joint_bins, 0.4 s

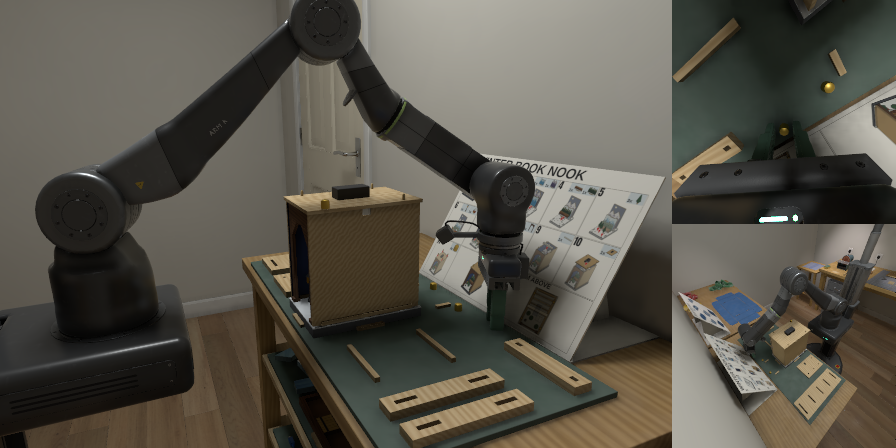R joints 12 61 63 0 56 -162, 656 -199 23, 0 0 -100, 51 86 0, 25. Torso joints 483. Base. Camera 143 -770 377, 36 90 -24, 92 -38 -3

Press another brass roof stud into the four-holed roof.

128 127 128 128 129 128 0 128 128 128 128
